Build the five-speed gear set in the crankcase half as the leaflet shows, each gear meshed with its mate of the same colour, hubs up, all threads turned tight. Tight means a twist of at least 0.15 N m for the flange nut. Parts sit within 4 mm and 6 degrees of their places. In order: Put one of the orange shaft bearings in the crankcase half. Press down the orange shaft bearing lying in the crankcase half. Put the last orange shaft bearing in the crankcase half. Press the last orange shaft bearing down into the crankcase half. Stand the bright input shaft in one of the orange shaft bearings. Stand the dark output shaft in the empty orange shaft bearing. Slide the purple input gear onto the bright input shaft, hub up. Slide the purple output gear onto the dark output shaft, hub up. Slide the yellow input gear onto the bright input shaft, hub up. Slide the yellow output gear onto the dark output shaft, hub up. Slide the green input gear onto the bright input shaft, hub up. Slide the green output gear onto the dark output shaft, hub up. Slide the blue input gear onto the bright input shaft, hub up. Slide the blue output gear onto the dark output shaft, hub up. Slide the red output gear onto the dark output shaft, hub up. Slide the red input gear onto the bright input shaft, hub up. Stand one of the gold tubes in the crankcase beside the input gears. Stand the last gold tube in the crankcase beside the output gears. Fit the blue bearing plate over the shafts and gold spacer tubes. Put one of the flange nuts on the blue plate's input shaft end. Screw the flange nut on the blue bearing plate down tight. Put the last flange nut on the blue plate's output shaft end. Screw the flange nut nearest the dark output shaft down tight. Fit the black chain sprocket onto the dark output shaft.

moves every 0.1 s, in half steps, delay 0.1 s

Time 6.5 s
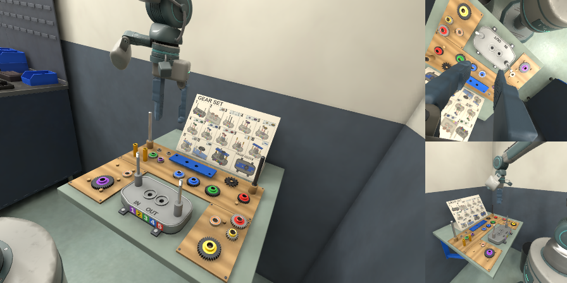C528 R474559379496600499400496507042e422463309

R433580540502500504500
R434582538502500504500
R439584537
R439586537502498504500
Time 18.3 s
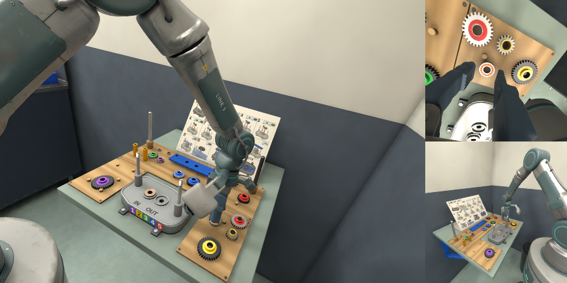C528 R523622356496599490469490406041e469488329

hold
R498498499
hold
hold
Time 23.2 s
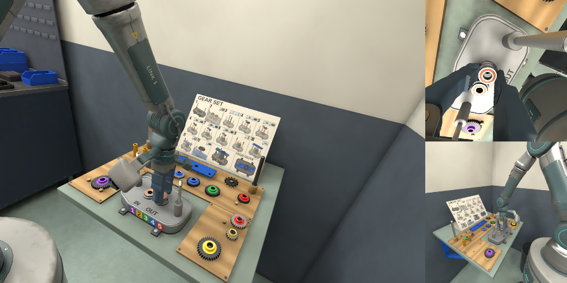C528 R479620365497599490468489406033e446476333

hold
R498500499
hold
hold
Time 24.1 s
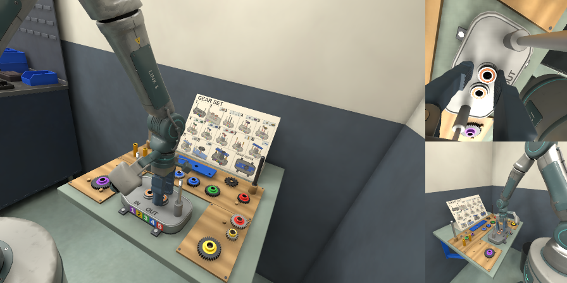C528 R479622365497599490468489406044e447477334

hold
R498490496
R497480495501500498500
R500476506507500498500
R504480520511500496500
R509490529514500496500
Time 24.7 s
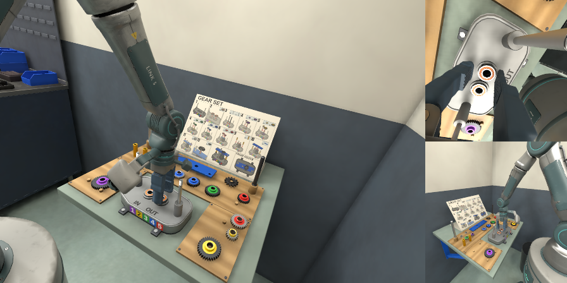C528 R479619365498600492468491406044e445475332

R509502529512500495500
R505516518508500497500
R500526506
R498528499
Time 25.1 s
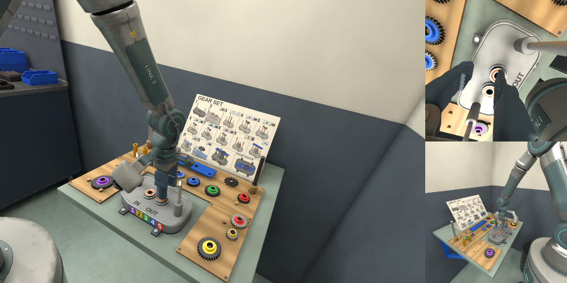C528 R481620371500600499468499405044e445475333

R497530497
R497532497
hold
hold
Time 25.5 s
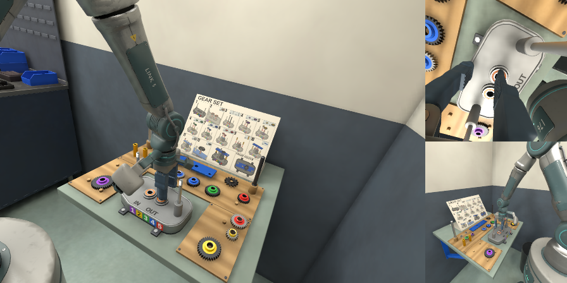C528 R481621371501600500468501405044e446476334

R497502497
R496472499
R490436515
R479410533500500500481
R471412554
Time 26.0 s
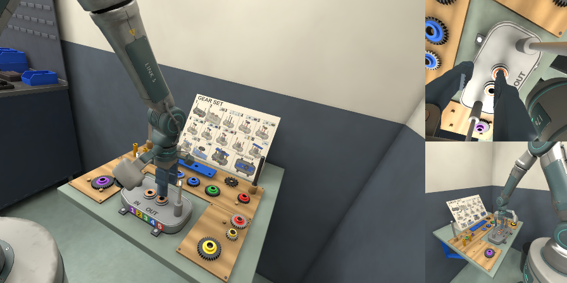C528 R481616373500600500468500405044e443474331

R466426569
R464438580
R461444583
R459450586
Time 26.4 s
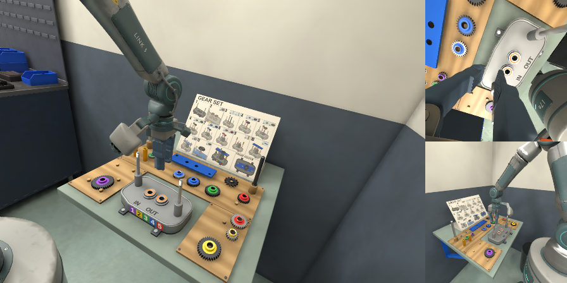C528 R475600386501600499468499405025e435470329

R457456588
R458460591
R458462591
R459464592
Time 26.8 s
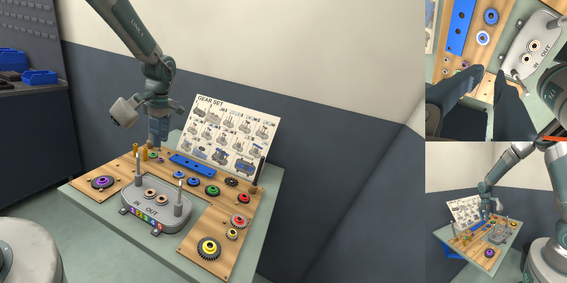C528 R467591404501600499468499405025e431472335

R458468591
R458472593
R455476594
R457478595
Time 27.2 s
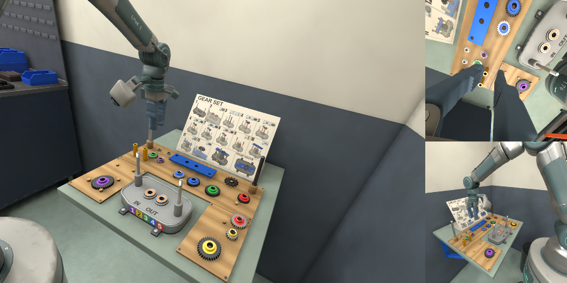C528 R459585423501600499468499405025e429476345

R457480595
R457484595
R458490591
R463496579
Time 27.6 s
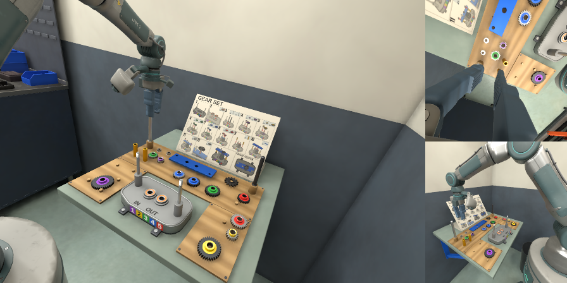C528 R450581443501600498468499405025e427485357

R471498560
R485498532
R495496509
R498496499
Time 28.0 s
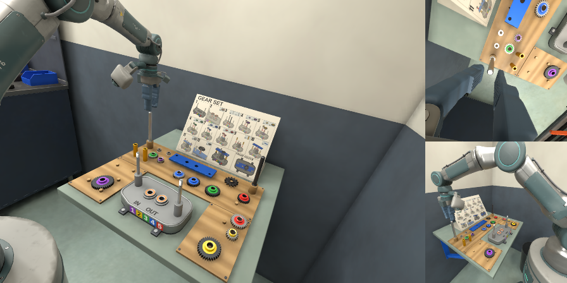C528 R444581456501600498468499405025e425493366

hold
hold
hold
hold
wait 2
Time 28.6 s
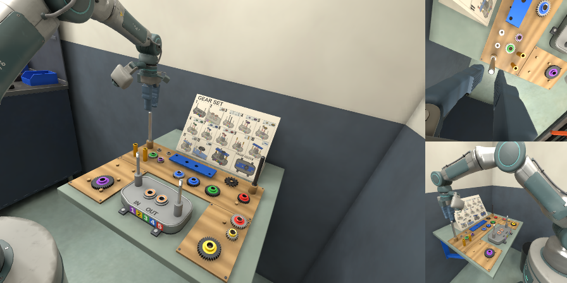C528 R444581457500600499468499405025e425493366

R501514498
R500532500
R500546500
R498546499
R500538497
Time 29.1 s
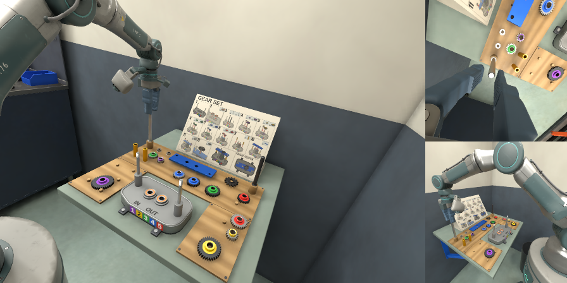C528 R445587457500600499468499405025e425494368

R500524497
R498510499
R500502500
hold
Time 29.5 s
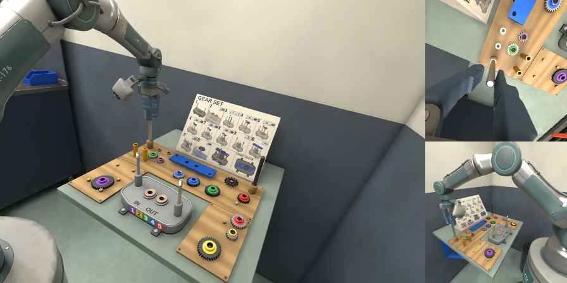C528 R445593457500600499468499405025e426496369

hold
R498498499500500500482
hold
hold
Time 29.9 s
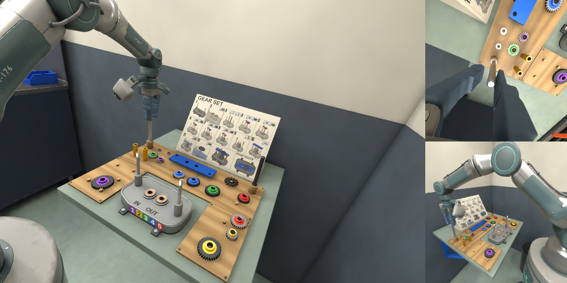C528 R445593457500600499468499405024e426496369

hold
hold
hold
R498464496
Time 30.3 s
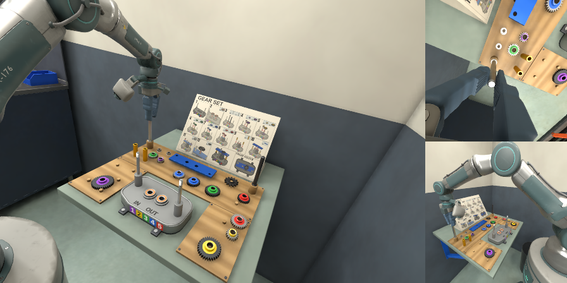C528 R445593457500600499468499405014e426497369

R498430496
R498404496
R502408489
R510430461
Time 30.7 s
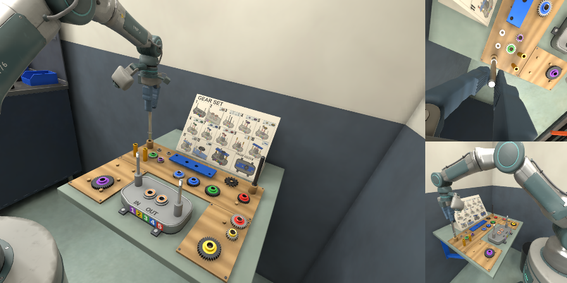C528 R445580457500600499468499405014e425494367

R520452429
R528476402
R533490390
R534502386
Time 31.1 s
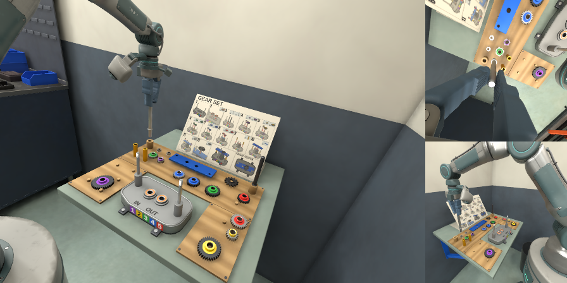C528 R449572442500600500468500405014e425483355

R532506387
R531508386
R531510386
R531512386
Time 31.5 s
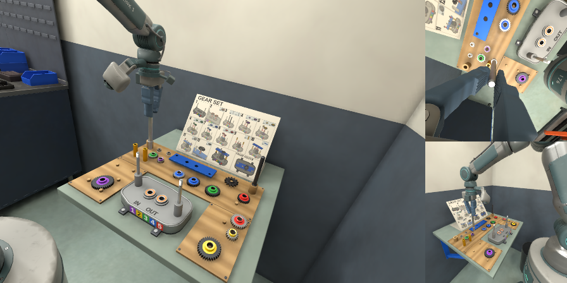C528 R456574419500600500468500405014e426473339

R531514389
R531514389
R532514387
R532512387
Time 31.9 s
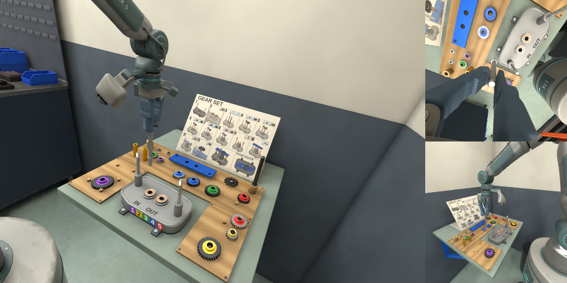C528 R463578397500600500468500405014e425467324

R530512390
R525508405
R521506425
R510500458
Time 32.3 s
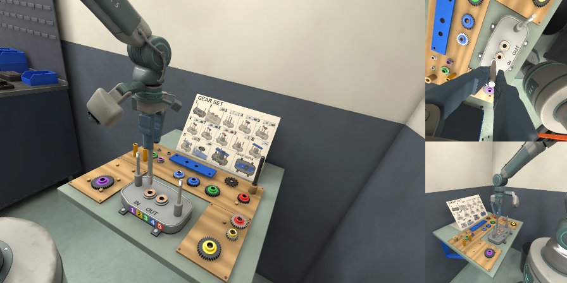C528 R468581376500600500468500405014e423463312

R503498484
hold
hold
hold
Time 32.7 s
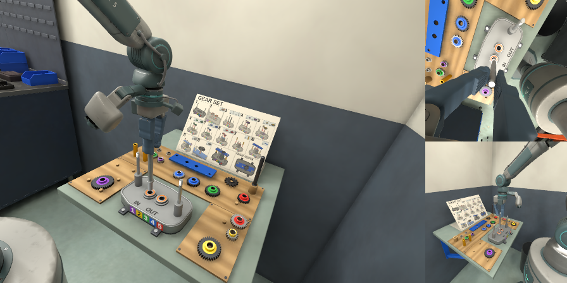C528 R470581373500600499468499405014e423463310

hold
R497506500
R497514500
R497520500
R498518499
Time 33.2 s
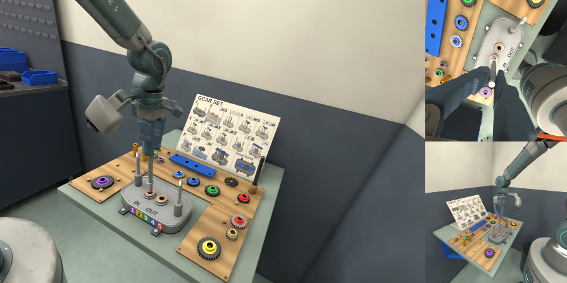C528 R470584373500600499468499405014e423463311

R497526497
R497536497
R497534497
R498524499
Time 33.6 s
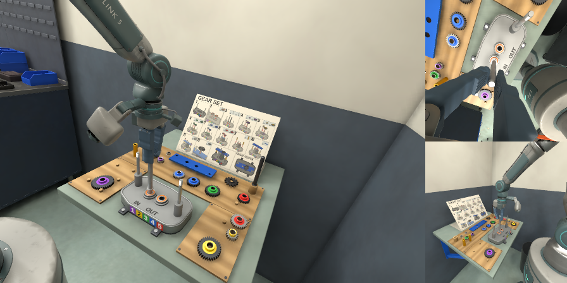C528 R469590373500600499468499405014e426464314

R498512499
hold
hold
R497498497500500500511
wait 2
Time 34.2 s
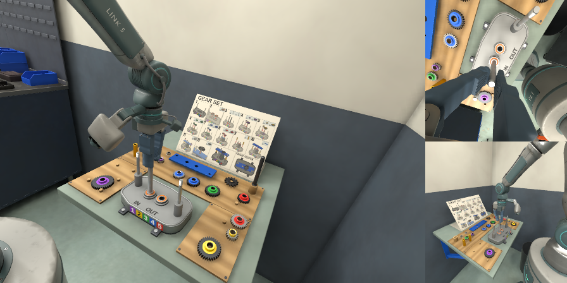C528 R469593373500600499468499405014e427465317

hold
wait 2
R498496496
R497490492
R497464492
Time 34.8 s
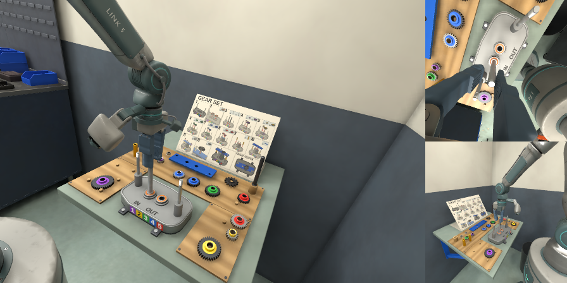C528 R469593373500600499468499405025e427465317

R497440495
R498436499
R504450501
R523466507
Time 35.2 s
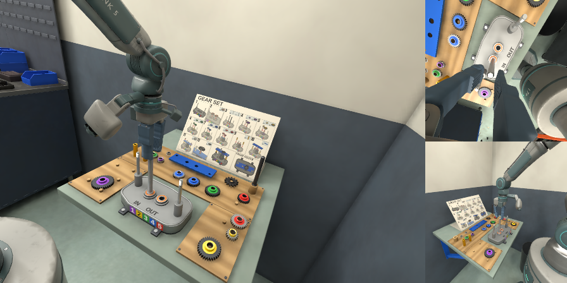C528 R469584372500600499468499405025e423463311

R546478514
R577488522
R598492528
R610498530501500498500
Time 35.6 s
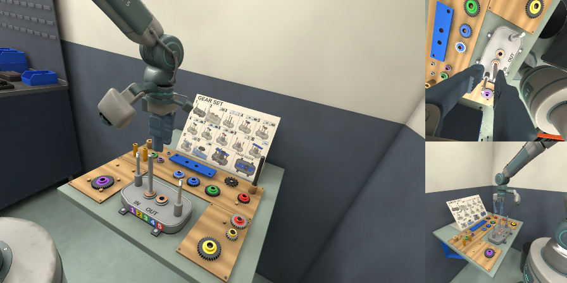C528 R478579375500600499468499405025e427464314

R610500530
R608504531
R610504533
R610506533
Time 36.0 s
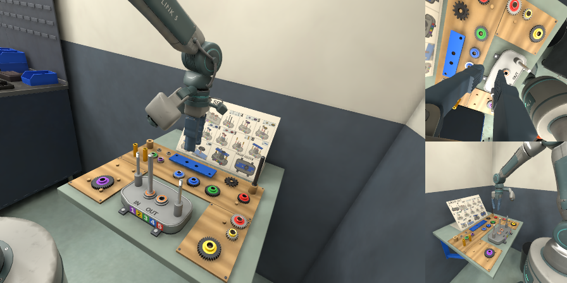C528 R501579382499600499468499405025e441470323

R610506533
R608508531
R608508531
R608510531
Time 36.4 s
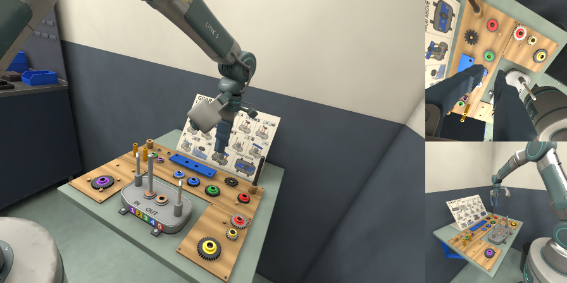C528 R523581389499600499468499405025e456480332

R608508531
R607508533
R605508531
R591508527
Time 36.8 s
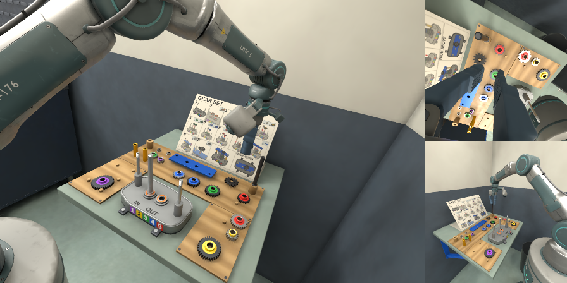C528 R546583395499600499468499405025e472496340

R572506521
R538500512
hold
R496494499
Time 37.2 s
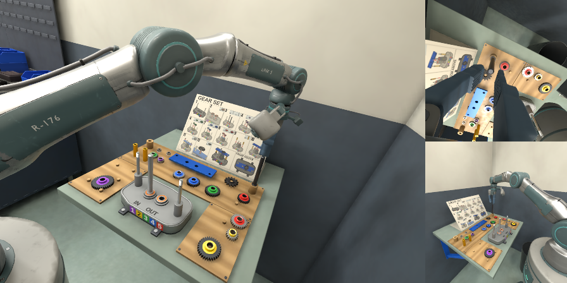C528 R561586400499600499468499405025e484515345

hold
R498498499
hold
hold
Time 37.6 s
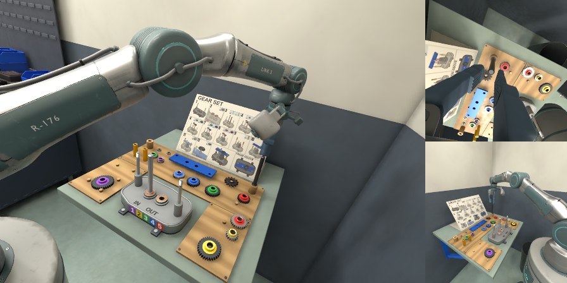C528 R561585400500600500468500405025e483515345

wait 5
R495496496
hold
R495496496
hold
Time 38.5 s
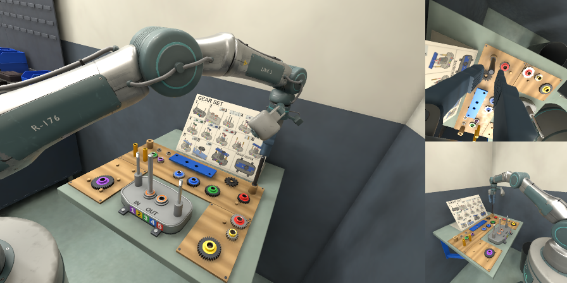C528 R561585400500600500468500405025e483514345

hold
R496512499
R496530499
R496544499
R497544497
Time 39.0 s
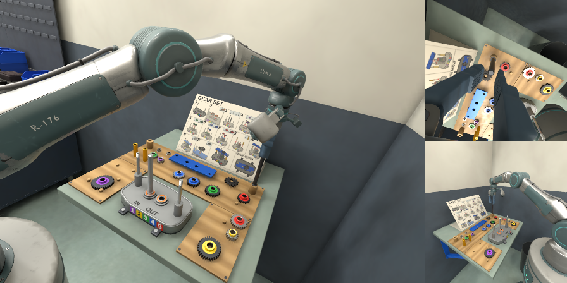C528 R561588400500600500468500405025e483514346

R497536497
R497526497
R498512499
R499502502
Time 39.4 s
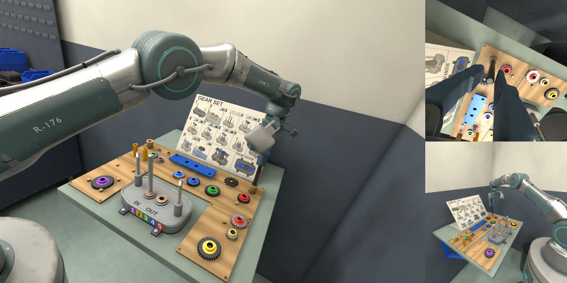C528 R561596400500600500468500405025e484516346

hold
hold
hold
R497496497500500500483
hold
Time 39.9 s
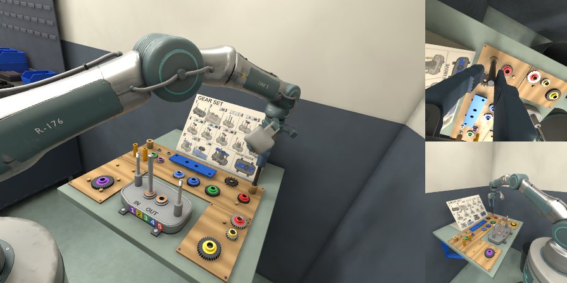C528 R561597401500600500468500405025e484517346

hold
hold
hold
hold
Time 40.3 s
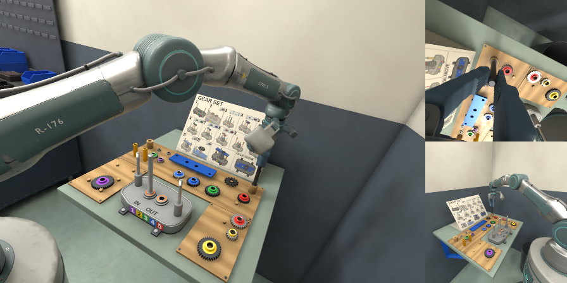C528 R561597401500600500468500405014e484517346

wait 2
R497462497
R495430496
R495408496501500498500
R490418494
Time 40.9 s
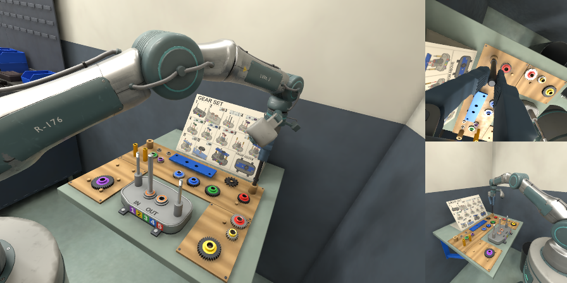C528 R561589401500600500468500405014e484515346

R468440485
R437462474
R407480463
R392490456
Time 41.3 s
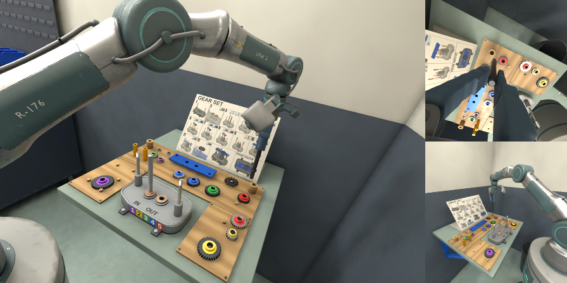C528 R553579398500600500468500405014e478504343

R388500452499500502500
R388504452
R388506455
R388506455
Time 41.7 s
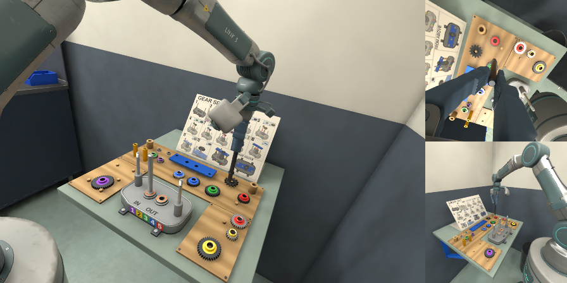C528 R531579388501600500468500405014e461484334

R388508455
R389508453
R389508453
R391508455
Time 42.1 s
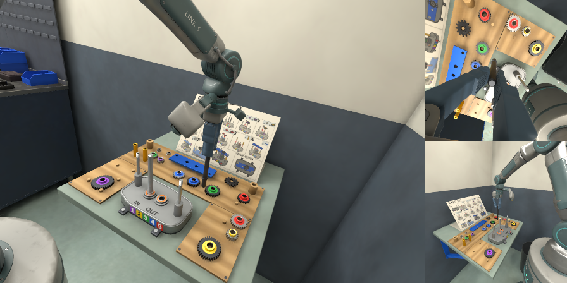C528 R509582380501600500468500405014e446473325

R391510455
R392510456497500503500
R407506461
R426504469
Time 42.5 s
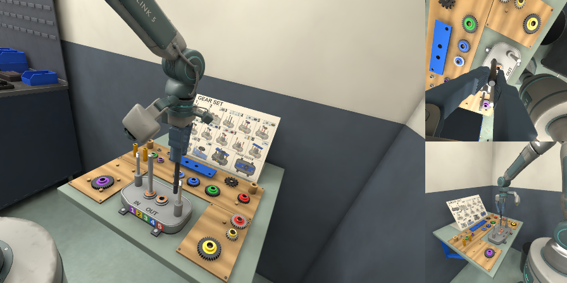C528 R487584371500600499468499405014e433466316

R459500483
R483498493
R498496499500500500500
hold
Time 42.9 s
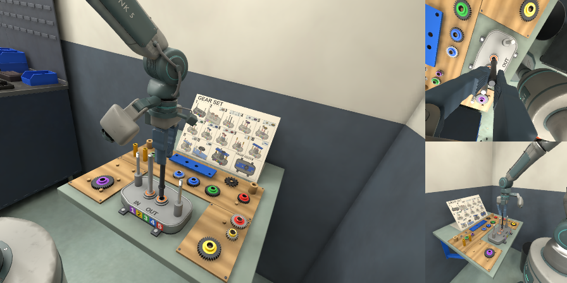C528 R479585368500600499468499405014e427464312

hold
hold
R498506499
R498516499
R498520499
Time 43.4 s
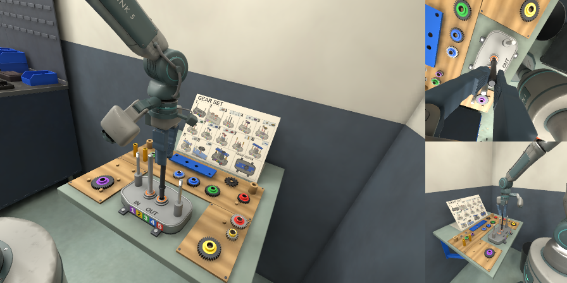C528 R480586368500600499468499405014e428464313

R498518499
R497526497
R497536497
R497534497
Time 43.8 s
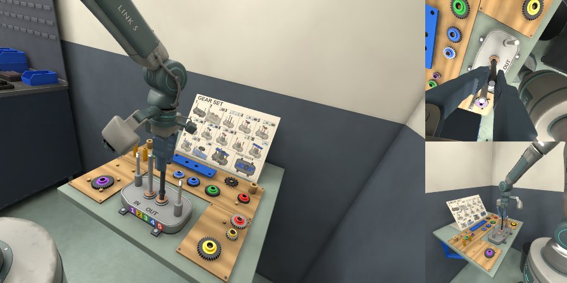C528 R480592368500600499468499405014e430465315

R497524497
R497510497
R497502497
hold
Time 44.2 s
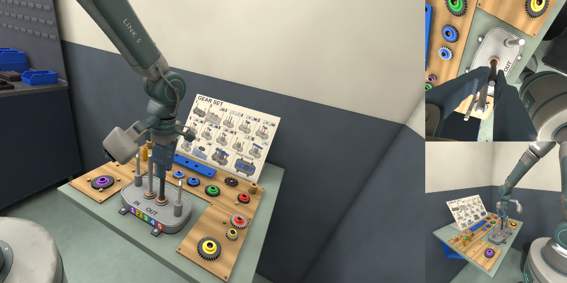C528 R480597368500600499468499405014e433466318

hold
hold
R497498497502500501511
hold
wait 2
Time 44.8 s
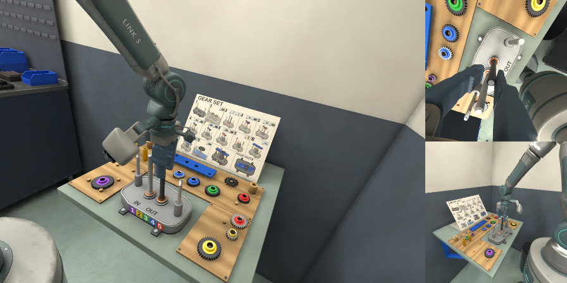C528 R479597368500600500468500405025e433466318

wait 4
R500498500
hold
hold
hold
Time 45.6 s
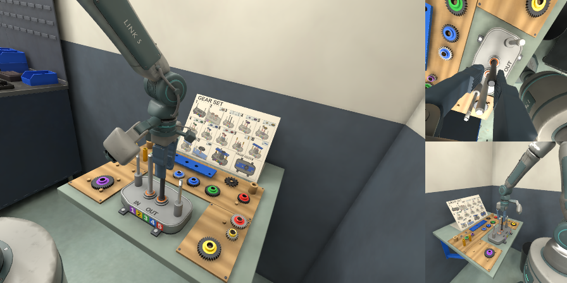C528 R480597368500600500468500405025e433466318

R497496495
R497490492
R497464492
R497436495
R497416500
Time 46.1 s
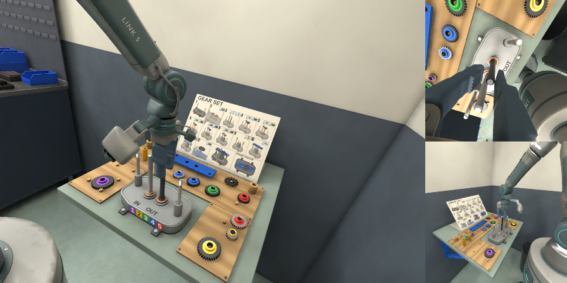C528 R480595367500600500468500405025e431466316

R495416506498500499514
R489438530497500500500
R482464556496500502500
R477496584
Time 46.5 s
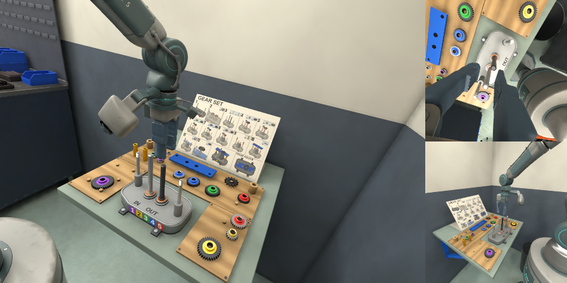C528 R479579369500600499468499405039e425463310

R473518594496498502500
R471536594
R472546593499500502500
R472554590499500502500
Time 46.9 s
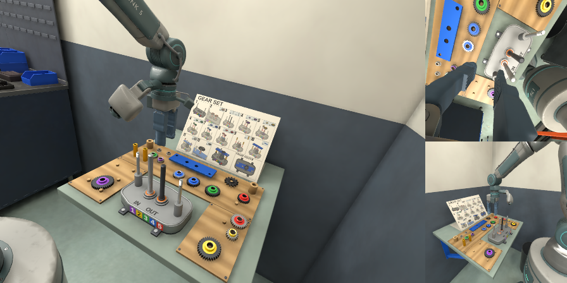C528 R474582388499600495469495405039e430467323

R474558587499500502500
R476564582499500502500
R475570580499500502500
R477576575
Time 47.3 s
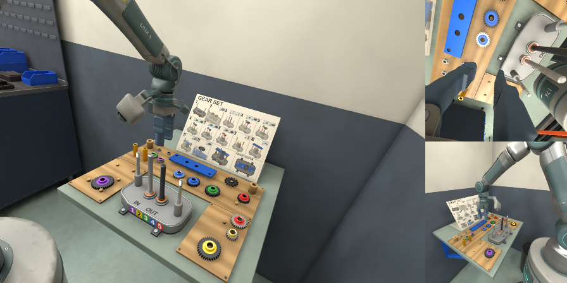C528 R470594406498600493469493405039e434475340

R478580571500500500500
R481582564500500500500
R483584559499498502500
R486574546
